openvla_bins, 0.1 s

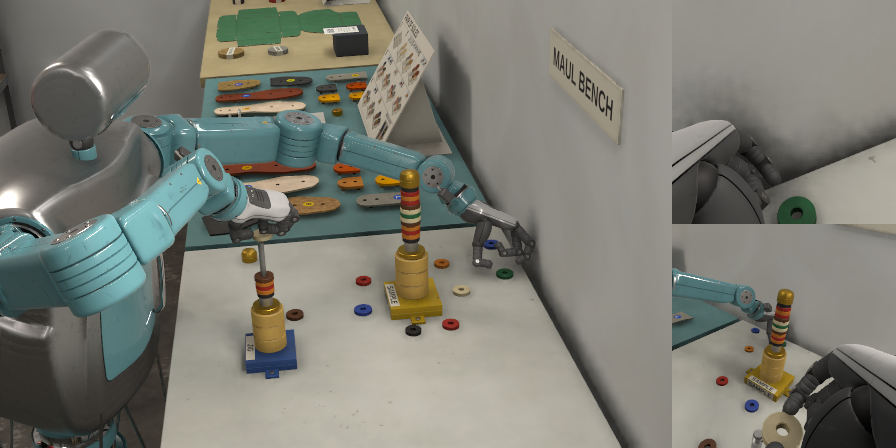R -114 20 1532, -8 58 81, 96 -18 22, 16, tips 17 25 107, 18 67 108, 6 45 63. L 319 83 1849, 12 99 -7, -99 12 -5, 27, tips 16 -17 107, 16 -76 108, 7 -44 74. Base. Camera 902, -5 -90 -43

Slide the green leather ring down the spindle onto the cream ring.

126 127 131 128 128 128 4 128 128 128 128 128 128 128 128 128 129 132 128 128 128 128 63 129 128 127 128 131 128 128 128 128 128 128 128
